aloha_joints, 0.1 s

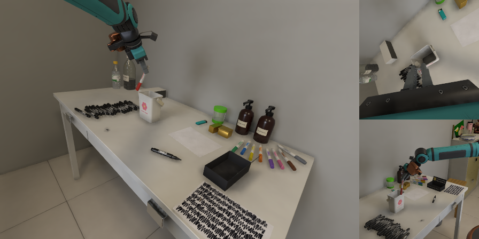R joints 7 5 92 -16 51 -114, 817 -146 268, 50 -28 -82, -82 -45 -35, 13. Camera 22 -279 387, 91 -6 -40, -1 -99 11
[0.130, 0.088, 1.607, -0.272, 0.886, -1.994, 0.12]

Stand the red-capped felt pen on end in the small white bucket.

[0.122, 0.164, 1.479, -0.370, 0.969, -2.271, 0.00]
